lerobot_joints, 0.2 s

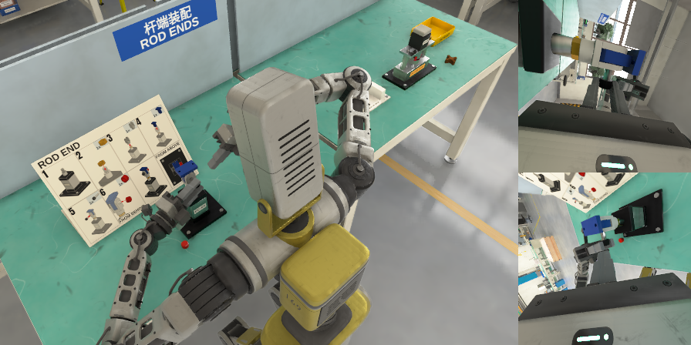R joints 107 51 -86 130 -80 52 90, 359 -24 255, 23 66 -71, -2 -73 -69, 0. L joints 20 49 -38 122 -38 30 7, 371 33 195, 18 -97 17, 0 17 99, 20. Torso joints 352. Base. Camera -299 364 1100, 50 -41 -76, -66 -75 -2
{"right_j1.pos": 106.7, "right_j2.pos": 50.9, "right_j3.pos": -85.8, "right_j4.pos": 130.0, "right_j5.pos": -79.7, "right_j6.pos": 52.1, "right_j7.pos": 89.6, "right_grip.pos": 0, "left_j1.pos": 20.0, "left_j2.pos": 49.2, "left_j3.pos": -37.8, "left_j4.pos": 122.1, "left_j5.pos": -37.6, "left_j6.pos": 30.1, "left_j7.pos": 6.7, "left_grip.pos": 19, "t1.pos": 352.1, "forward.pos": 0.0, "left.pos": 0.0, "turn_left.pos": 0.0}

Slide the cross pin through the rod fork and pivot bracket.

{"right_j1.pos": 106.7, "right_j2.pos": 50.9, "right_j3.pos": -85.8, "right_j4.pos": 130.0, "right_j5.pos": -79.7, "right_j6.pos": 52.1, "right_j7.pos": 89.6, "right_grip.pos": 0, "left_j1.pos": 20.8, "left_j2.pos": 48.7, "left_j3.pos": -37.9, "left_j4.pos": 120.9, "left_j5.pos": -37.5, "left_j6.pos": 30.6, "left_j7.pos": 6.9, "left_grip.pos": 0, "t1.pos": 352.1, "forward.pos": 0.0, "left.pos": 0.0, "turn_left.pos": 0.0}
